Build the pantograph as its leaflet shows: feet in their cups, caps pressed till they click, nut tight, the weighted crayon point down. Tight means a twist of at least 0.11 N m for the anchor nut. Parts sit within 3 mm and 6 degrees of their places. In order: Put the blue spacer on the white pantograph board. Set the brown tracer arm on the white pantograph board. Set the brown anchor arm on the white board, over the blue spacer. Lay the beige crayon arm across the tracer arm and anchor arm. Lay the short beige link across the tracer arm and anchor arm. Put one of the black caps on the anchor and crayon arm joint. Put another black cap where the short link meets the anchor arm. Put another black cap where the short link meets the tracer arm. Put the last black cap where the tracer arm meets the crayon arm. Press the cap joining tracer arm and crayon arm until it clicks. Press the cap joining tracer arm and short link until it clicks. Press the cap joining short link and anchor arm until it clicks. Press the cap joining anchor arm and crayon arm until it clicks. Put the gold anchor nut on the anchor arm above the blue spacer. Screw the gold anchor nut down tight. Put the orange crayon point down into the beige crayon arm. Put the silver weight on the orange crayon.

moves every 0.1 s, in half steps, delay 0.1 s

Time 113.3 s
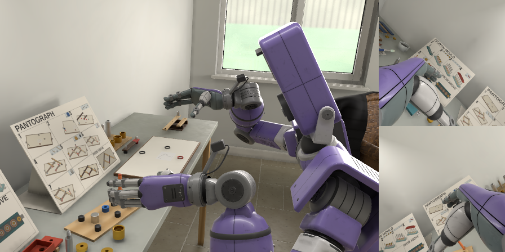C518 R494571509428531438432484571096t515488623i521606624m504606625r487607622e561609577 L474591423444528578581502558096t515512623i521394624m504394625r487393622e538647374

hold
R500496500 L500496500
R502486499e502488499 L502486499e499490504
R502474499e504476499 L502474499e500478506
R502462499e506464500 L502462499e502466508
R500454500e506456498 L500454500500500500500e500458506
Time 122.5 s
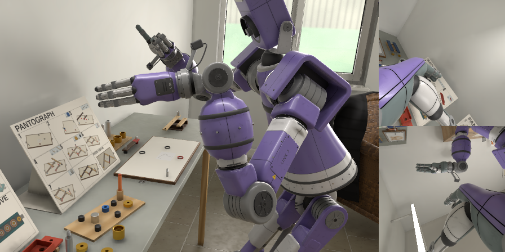C518 R462521536432443453554506416072t515488623i515606624m506543574r490540566e519582631 L461546451423528557560502580096t515512623i521394624m504394625r487393622e537605432

R413540562432488383500
R417556561435490386500
R422576557435492386500
R431590554436494388500
R442602548437496392500e525514506
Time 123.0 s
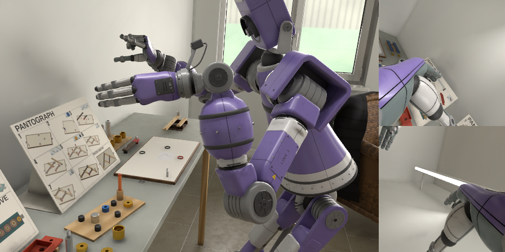C518 R440540552408509462515417446072t515488623i515606624m506543574r490540566e526586633 L461546451423528557560502580096t515512623i521394624m504394625r487393622e537605432

R457608542441498397500e523514505
R469612533444500400500e520512504
R483608526449502407500e521508506
R497606522452502411500e521506506
R508598516457504419500
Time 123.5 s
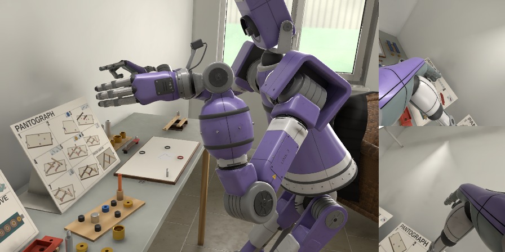C518 R434570560439556444438422490072t515488623i515606624m506543574r490540566e532589635 L461546451423528557560502580096t515512623i521394624m504394625r487393622e537605432

R516592511460504423500
R521580508464504430500
R525570505469504437500e512504504
R526560502474504445500e511508501
R527550500478504452500e511506501
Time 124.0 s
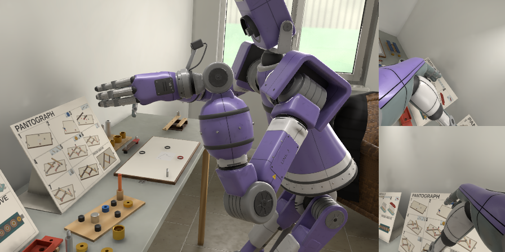C518 R441591561474562426404473511072t515488623i515606624m506543574r490540566e536590636 L461547451423528557560502580096t515512623i521394624m504394625r487393622e537605432

R523536501483504461500e508500504
R521530499488502468500e505500503
R515522499490500476500
R510512499493500485500
hold
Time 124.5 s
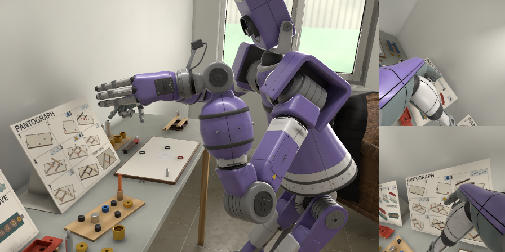C518 R446598561488557419401500514072t515488623i515606624m506543574r490540566e537590637 L461546451423528557560502580096t515512623i521394624m504394625r487393622e537605432

hold
hold
R494508475502494499500t500503501i500497501
R487520447504486499500t500509502i500492502
R480530420506478500500t500511501i500489501
